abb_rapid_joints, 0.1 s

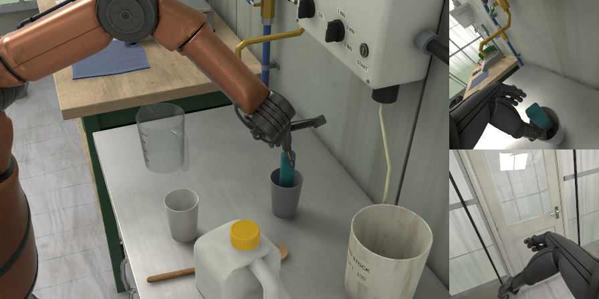R joints -14 43 -16 128 -9 -62 63, 549 -65 1136, 55 73 -41, 82 -57 7, 81, tips 13 -10 103, 18 89 104, 3 90 105, -11 90 102. L joints 62 37 -7 82 120 -54 -28, 132 733 1044, 3 32 -95, 99 -14 -2, 65, tips 12 -1 105, 17 -78 105, 4 -77 105, -10 -78 102. Torso joints 272. Camera 977 304 1748, -76 26 -60, 33 94 -1
T_ROB_R: MoveAbsJ [-14.3,43.4,-15.5,128.4,-9.2,-61.8,63.4], vmax, fine, tool0;
T_ROB_R: g_MoveTo 80.6;
T_ROB_R: Set_thumb [12.5,-10.3,103.3];
T_ROB_R: Set_index [17.8,89.0,104.3];
T_ROB_R: Set_middle [3.3,89.6,105.3];
T_ROB_R: Set_ring [-10.6,89.9,102.2];
T_ROB_L: MoveAbsJ [61.8,37.4,-7.2,82.0,119.9,-54.3,-27.5], vmax, fine, tool0;
T_ROB_L: g_MoveTo 64.6;
T_ROB_L: Set_thumb [12.5,-0.6,104.8];
T_ROB_L: Set_index [17.4,-78.3,105.5];
T_ROB_L: Set_middle [3.7,-77.2,105.2];
T_ROB_L: Set_ring [-10.1,-78.0,102.5];
Set_torso [272.4];

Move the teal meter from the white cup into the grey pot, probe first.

T_ROB_L: MoveAbsJ [60.6,31.3,-7.0,86.9,120.0,-56.0,-28.1], vmax, fine, tool0;
T_ROB_L: g_MoveTo 67.6;
T_ROB_L: Set_thumb [12.6,1.0,104.6];
T_ROB_L: Set_index [17.3,-79.2,105.4];
T_ROB_L: Set_middle [3.7,-79.6,104.8];
T_ROB_L: Set_ring [-10.1,-79.5,102.3];
